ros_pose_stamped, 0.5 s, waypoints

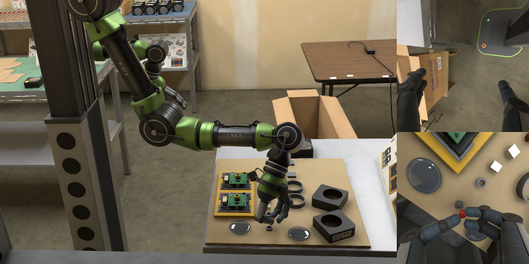R 525 -364 966, 4 0 -100, 66 75 2, 5, tips 0 -12 129, 12 11 131, -12 8 131. L 138 220 1031, 34 0 -94, -94 0 -34, 126, tips 0 75 145, 12 -74 147, -12 -74 147. Base. Camera 489 -1397 1762, -13 88 -45, 99 11 -6
right_pose: {position: {x: 0.5247, y: -0.3638, z: 0.9660}, orientation: {x: 0.354, y: 0.935, z: 0.005, w: 0.020}}
right_gripper: {position: 0.0046}
right_thumb: {thumb_x: 0.0000, thumb_y: -0.0121, thumb_z: 0.1295}
right_index: {index_x: 0.0115, index_y: 0.0113, index_z: 0.1308}
right_middle: {middle_x: -0.0115, middle_y: 0.0080, middle_z: 0.1306}
left_pose: {position: {x: 0.1379, y: 0.2195, z: 1.0306}, orientation: {x: -0.696, y: 0.698, z: -0.121, w: 0.120}}
left_gripper: {position: 0.1261}
left_thumb: {thumb_x: 0.0000, thumb_y: 0.0752, thumb_z: 0.1454}
left_index: {index_x: 0.0115, index_y: -0.0741, index_z: 0.1465}
left_middle: {middle_x: -0.0115, middle_y: -0.0741, middle_z: 0.1465}
base: {forward: 0.0000, left: 0.0000, turn_left: 0.000}

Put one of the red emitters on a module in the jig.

right_pose: {position: {x: 0.4823, y: -0.2662, z: 0.9934}, orientation: {x: 0.020, y: 1.000, z: 0.003, w: 0.002}}
right_gripper: {position: 0.0034}
right_thumb: {thumb_x: 0.0000, thumb_y: -0.0110, thumb_z: 0.1290}
right_index: {index_x: 0.0115, index_y: 0.0096, index_z: 0.1302}
right_middle: {middle_x: -0.0115, middle_y: 0.0082, middle_z: 0.1305}
left_pose: {position: {x: 0.1369, y: 0.2202, z: 1.0305}, orientation: {x: -0.696, y: 0.697, z: -0.122, w: 0.120}}
